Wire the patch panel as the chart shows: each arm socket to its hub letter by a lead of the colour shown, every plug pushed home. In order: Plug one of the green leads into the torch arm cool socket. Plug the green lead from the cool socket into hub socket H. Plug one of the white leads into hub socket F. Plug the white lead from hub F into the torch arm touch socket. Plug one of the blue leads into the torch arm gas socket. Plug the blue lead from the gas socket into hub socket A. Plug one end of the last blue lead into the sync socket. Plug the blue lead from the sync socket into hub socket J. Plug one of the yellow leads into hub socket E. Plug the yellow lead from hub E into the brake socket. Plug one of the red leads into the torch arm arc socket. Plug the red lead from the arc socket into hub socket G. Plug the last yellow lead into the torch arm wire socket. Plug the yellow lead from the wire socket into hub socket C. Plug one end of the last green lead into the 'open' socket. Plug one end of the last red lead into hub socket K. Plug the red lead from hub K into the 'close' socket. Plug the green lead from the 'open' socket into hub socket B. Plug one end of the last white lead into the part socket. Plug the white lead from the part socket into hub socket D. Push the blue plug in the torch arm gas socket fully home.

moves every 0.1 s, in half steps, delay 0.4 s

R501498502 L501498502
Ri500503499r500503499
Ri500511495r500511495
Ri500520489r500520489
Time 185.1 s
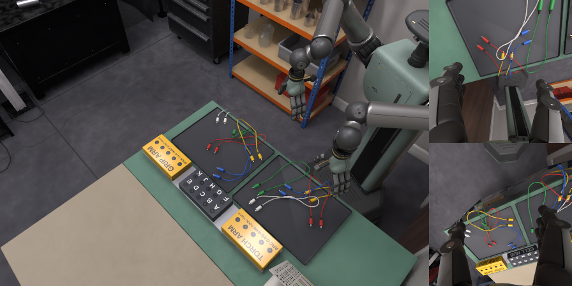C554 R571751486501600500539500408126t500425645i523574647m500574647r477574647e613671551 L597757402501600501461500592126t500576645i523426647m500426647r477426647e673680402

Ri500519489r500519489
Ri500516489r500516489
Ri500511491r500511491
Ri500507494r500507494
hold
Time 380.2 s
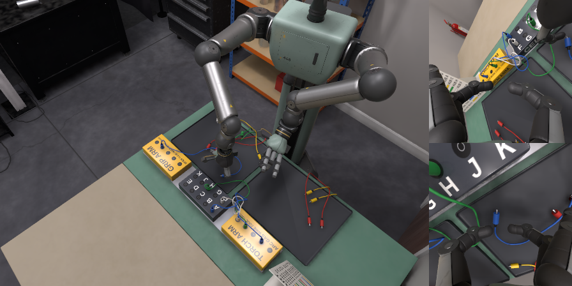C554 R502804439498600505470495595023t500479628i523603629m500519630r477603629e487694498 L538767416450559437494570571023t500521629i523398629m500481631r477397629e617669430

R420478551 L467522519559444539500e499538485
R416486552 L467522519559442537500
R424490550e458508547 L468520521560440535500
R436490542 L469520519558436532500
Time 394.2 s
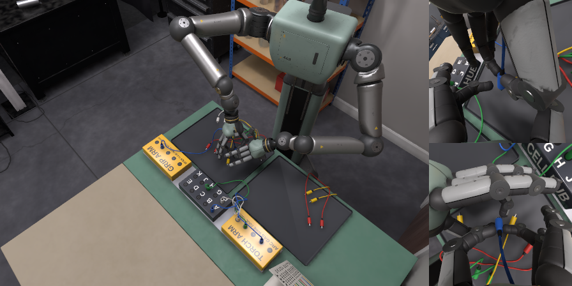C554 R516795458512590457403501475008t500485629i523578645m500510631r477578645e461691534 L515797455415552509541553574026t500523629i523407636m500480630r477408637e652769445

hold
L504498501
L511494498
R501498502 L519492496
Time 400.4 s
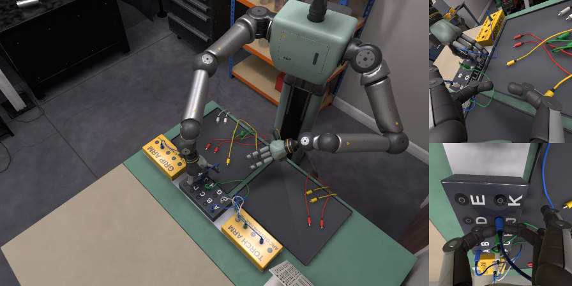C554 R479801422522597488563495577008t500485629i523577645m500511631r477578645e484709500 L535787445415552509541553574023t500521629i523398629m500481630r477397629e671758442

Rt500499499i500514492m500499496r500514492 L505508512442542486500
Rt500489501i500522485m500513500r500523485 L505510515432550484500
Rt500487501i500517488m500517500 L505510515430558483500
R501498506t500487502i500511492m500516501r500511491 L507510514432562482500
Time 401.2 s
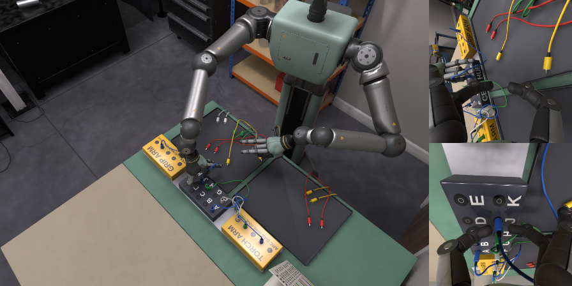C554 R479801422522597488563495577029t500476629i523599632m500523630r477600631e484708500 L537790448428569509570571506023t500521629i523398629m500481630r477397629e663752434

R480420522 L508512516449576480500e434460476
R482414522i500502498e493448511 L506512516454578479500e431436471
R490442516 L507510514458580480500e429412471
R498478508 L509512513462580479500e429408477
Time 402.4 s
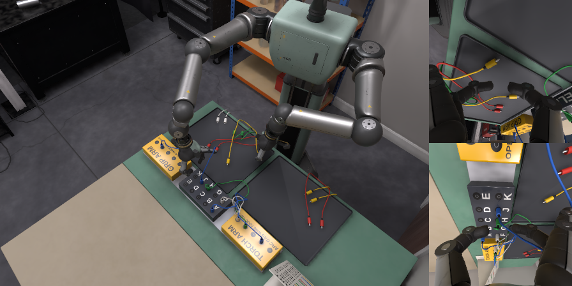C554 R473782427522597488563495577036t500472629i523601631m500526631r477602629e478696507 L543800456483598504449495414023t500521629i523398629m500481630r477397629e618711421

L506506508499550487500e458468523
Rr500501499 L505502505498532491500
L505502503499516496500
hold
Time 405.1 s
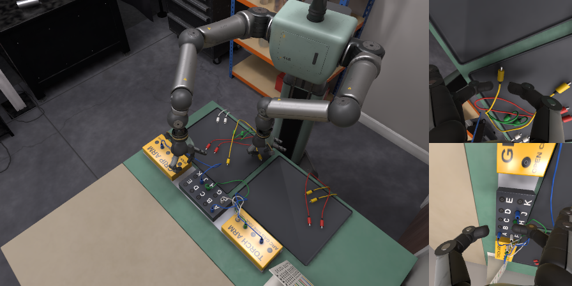C554 R462774423503597475562518577036t500472629i523601631m500526631r477602630e472692515 L545803459505600501404505472023t500521629i523398629m500481630r477397629e600698428

hold
hold
hold
L506516501
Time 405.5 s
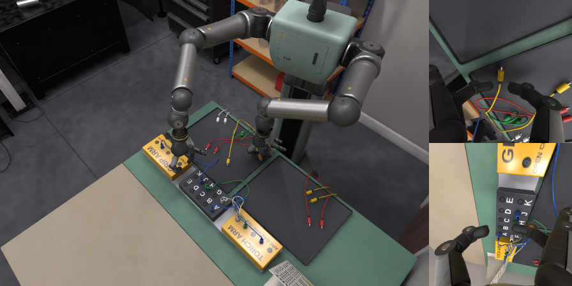C554 R462774423503597475562518577036t500472629i523601631m500526631r477601630e472692515 L545803459505600501404505472023t500521629i523398629m500481630r477397629e600698428

L508536500500502500500
L506548499
L506550501500502500500
L504540501
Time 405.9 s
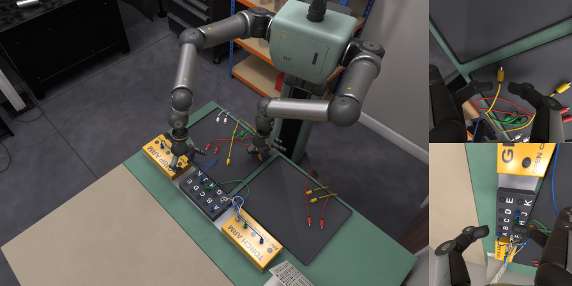C554 R462774423503597475562518577036t500472629i523601631m500526631r477601630e472692515 L546804459505600501404505472023t500521629i523398629m500481630r477397629e600699428

L504528501
hold
L505508503i500499499
Lt500501502
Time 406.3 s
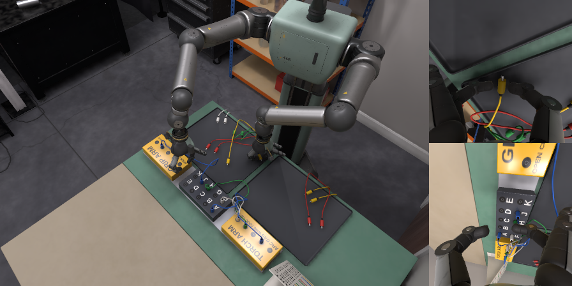C554 R462774423503597475562518577036t500472629i523601631m500526631r477601630e472692515 L546815459505600501404506473023t500521629i523398629m500481630r477397629e599706429

Li500499499
Li500499499m500500501
Lt500502503
Li500499499
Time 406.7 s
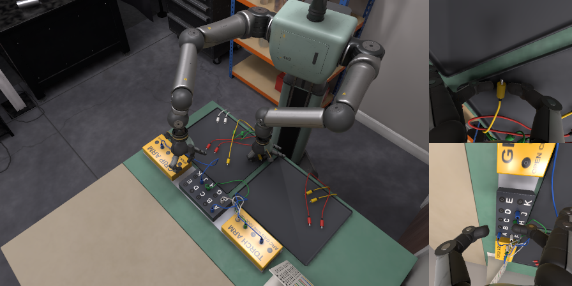C554 R462774424503597475562518577036t500472629i523601631m500526631r477601630e472692514 L546815459505600501404505473022t500520627i523396628m500481630r477397629e598706429

Li500502501
Lt500502504
Li500502502
L504508501t500503504i500503503m500500501
Li500502502
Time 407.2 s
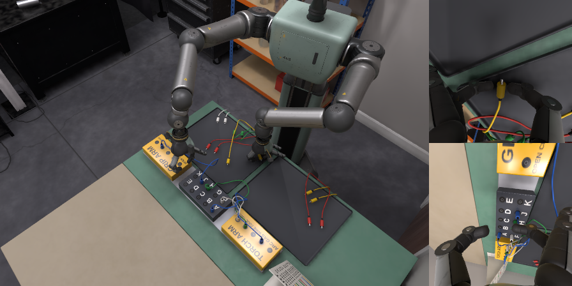C554 R462774424503597475562518577036t500472629i523601631m500526631r477601630e472692514 L546815459505600501404505473021t500520628i523396628m500481630r477397629e598706429

Li500501501
hold
Lt500504504
hold
Li500502501
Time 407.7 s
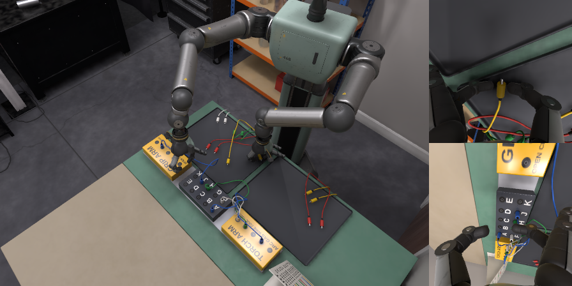C554 R463774424503597475562518577036t500472629i523601631m500526631r477601630e472692514 L546815459505600501404505473021t500520628i523397629m500481631r477397629e599706429

hold
Lt500502503i500501500m500502500
Lt500497501m500505499
hold
Lt500497501i500501501m500505500
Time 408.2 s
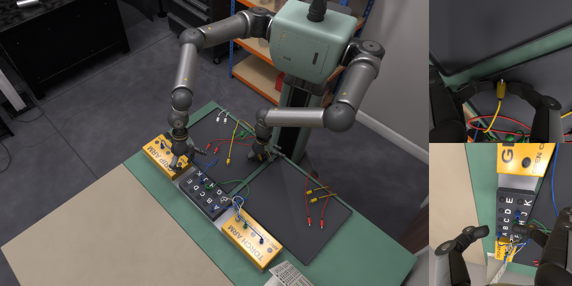C554 R463774424503597475562518577036t500472629i523601631m500526631r477601630e472692514 L546815459505600501404505473021t500520628i523397628m500481631r477397629e599706429

Lm500505500
Lt500498501m500505500
Lt500501501m500500501
Lt500497498i500502503m500509495r500501501
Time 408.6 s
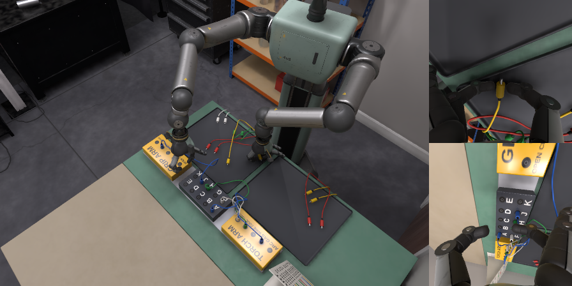C554 R462774423503597475562518577036t500472629i523601631m500526631r477601630e472692514 L546815459505600501404505473016t500518628i523397628m500484630r477397629e599706429

Lt500490495i500504504m500518488r500504504
Lt500484491i500506505m500525481r500507506
Lr500507506
Lt500484492i500506505m500525483r500507505
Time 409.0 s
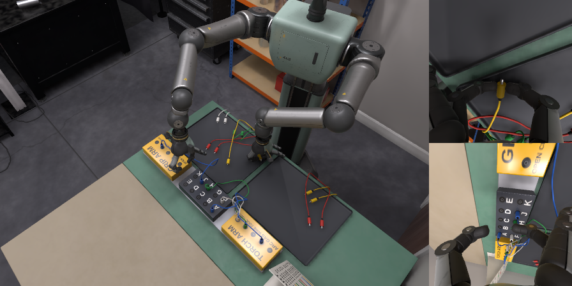C554 R462774424503597475562518577036t500472629i523601631m500526631r477601630e472692514 L546815459505600501404505473011t500517627i523396627m500488630r477397629e598706429

Li500506505r500507505
Lm500525482r500506504
Li500506505r500507504
hold
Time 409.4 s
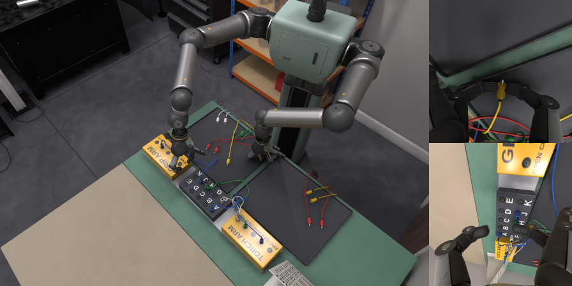C554 R462774423503597475562518577036t500472629i523601631m500526631r477601630e472692514 L546816459506600501404506473007t500515626i523396628m500490628r477404635e598707429

Li500506505r500507504
hold
hold
R526498512493478502500 L504498501
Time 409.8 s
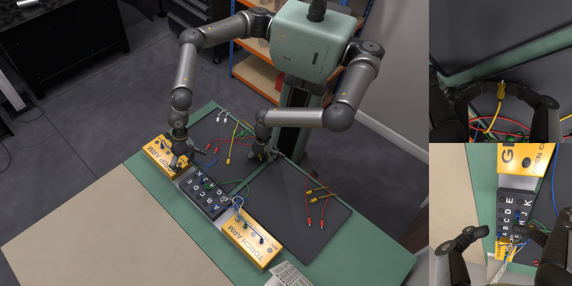C554 R462774424503597475562518577036t500472629i523601631m500526631r477601630e472692514 L546816459506600501404506473007t500515626i523397628m500491629r477410639e598707429

R551496527486456507500 L504490501i500506505r500507504
R571492538481442512500 L502478500
R582490542478432515500 L501466502t500484491i500506505r500506503
R588492544475428519500e471494563 L504454501i500506505r500505502
R588492544474428521500 L502446499501500502500i500507505r500504502
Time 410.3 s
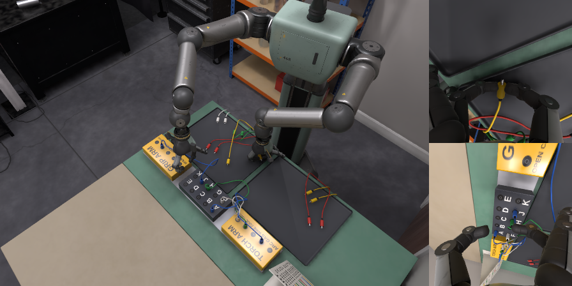C554 R468774426505595471548523585036t500472629i523601631m500526631r477601630e468691521 L546815459506600502404506473007t500515627i523399630m500490629r477414641e598706429

R588494544474430523500 L498454491505498512500i500507504r500503501
R589494542472430524500 L494468482509496521500i500507504
R589494540471432526500 L489470477513496530500i500507504
R589494542468434529500 L486466472518494537500e601504467
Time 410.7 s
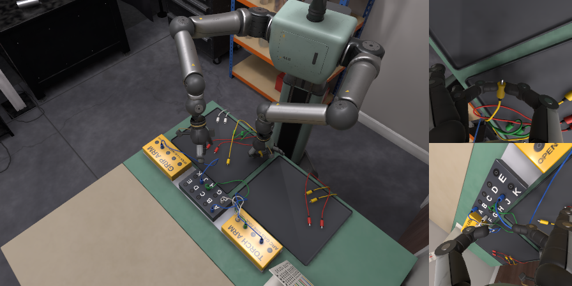C554 R486772435511590458495543590036t500472629i523601631m500526631r477601630e461690536 L546806459505600502404505473007t500514627i523407636m500490629r477420644e601700428

R589494542468436531500 L485462470520492538500i500506503
R588492544467436533500 L485462470520494538500t500484490i500505503
R586492543465438535500e495510519 L485464470520494538500
R584498537465444535500e496512509 L485464470520492538500i500504502
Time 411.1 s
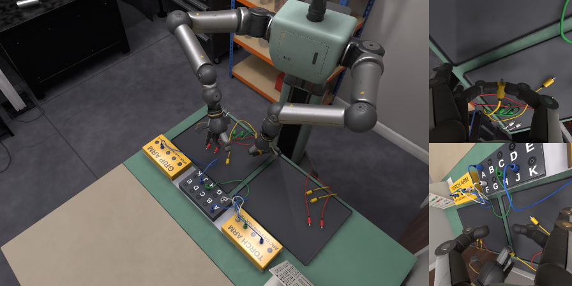C554 R505771444518582446443554562036t500472629i523601631m500526631r477601630e457692546 L543799454483598511406488469007t500514627i523415641m500490630r477422645e618699421

R574516516473458528500 L488466474518494535500
R560534492481472520500 L489472477515496530500
R538538478489486510500 L492482482511498521500
R519530480 L495486488507498514500
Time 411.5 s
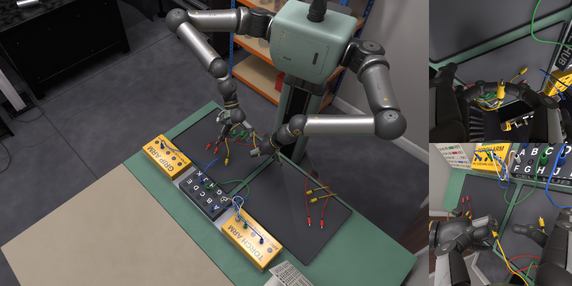C554 R524769452525572435411544515036t500472629i523601631m500526631r477601630e456694551 L538790448456587524414467461007t500514627i523420644m500490630r477422645e640704418

R506516491 L497492497504498507500
R502502500
hold
hold
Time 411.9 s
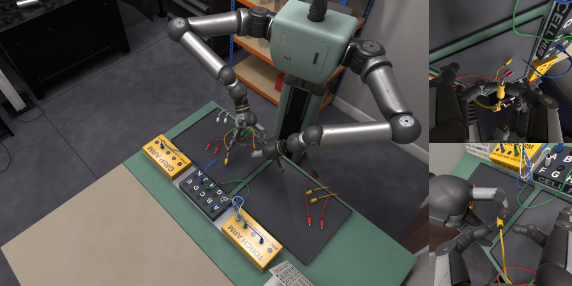C554 R533777449527569433407536499036t500472629i523601631m500526631r477601630e457700542 L536786444442576530421457456007t500514627i523422645m500490630r477422645e650709418

hold
hold
R500500500
R498500500 L502500500
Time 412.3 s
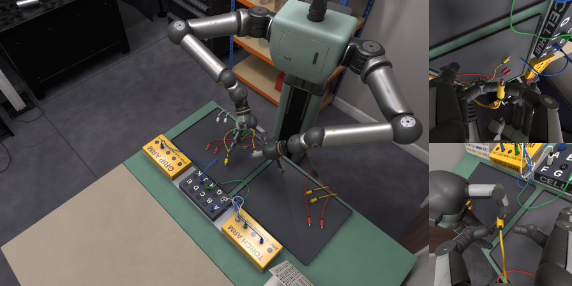C554 R533777449527568432407536499036t500472629i523601631m500526631r477601630e457700542 L535785444441575530422457455007t500514627i523422645m500490630r477422645e651709418

hold
hold
L501498502
hold
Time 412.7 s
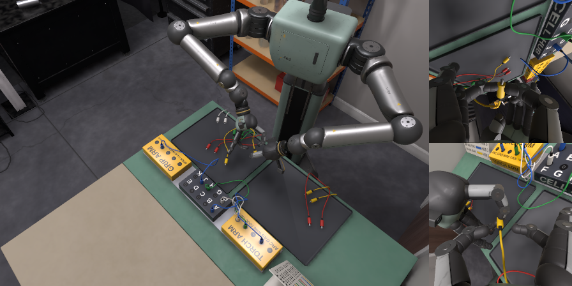C554 R533777448527569433407536499036t500472629i523601631m500526631r477601630e457700542 L536785443441575530422457455007t500514627i523422645m500490630r477422645e651709418

hold
R507512496498500500500t500503500i500502498m500497500
R513526491496500499500t500505500m500495500
R513528491494500499500m500495500
R510522492m500495500
R507514496t500503500m500495500
R506508499498500500500m500495500
